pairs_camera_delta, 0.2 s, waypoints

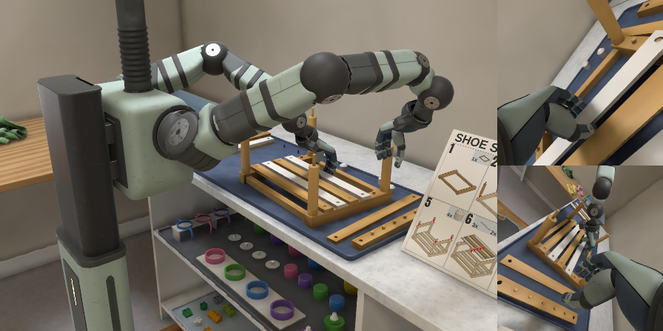R 324 -15 1175, -1 93 38, -43 -34 84, 41, tips 12 12 105, 18 66 106, 3 66 105, -11 67 102. L 219 23 1476, 4 93 36, -86 22 -47, 29, tips 13 -18 104, 18 -59 105, 4 -59 106, -10 -60 102. Base. Camera 634, -2 -93 -38

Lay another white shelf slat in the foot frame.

R: position x=-12 y=+16 z=+39 rotation rx=-0.1 ry=-7.6 rz=-1.9 grip=-1 thumb thumb_x=+0 thumb_y=+0 thumb_z=+0 index index_x=+0 index_y=+0 index_z=+0 middle middle_x=+0 middle_y=+0 middle_z=+0 | L: position x=+0 y=-2 z=+0 grip=+2 thumb thumb_x=+0 thumb_y=+1 thumb_z=+0 index index_x=+0 index_y=-1 index_z=+0 middle middle_x=+0 middle_y=-1 middle_z=+0 ring ring_x=+0 ring_y=-1 ring_z=+0 | base forward=+0 left=+0 turn_left=+0.0
